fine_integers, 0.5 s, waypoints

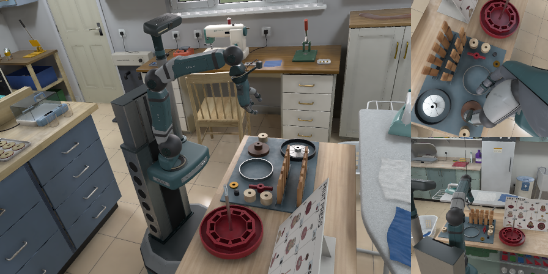R 453 171 1104, 21 65 -73, 4 -75 -66, 24, tips 15 20 124, 15 74 125, 6 43 74. Base. Camera 1039 -833 1699, -57 63 -53, 79 59 -14
45341,17143,110359,-24008,446,-2766,2396,1538,1967,12413,1530,7378,12536,626,4347,7444,0,0,0

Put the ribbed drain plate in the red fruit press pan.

46065,15311,108893,-24023,1871,-2831,2368,1518,1904,12436,1513,7340,12539,619,4281,7454,-7,0,-3
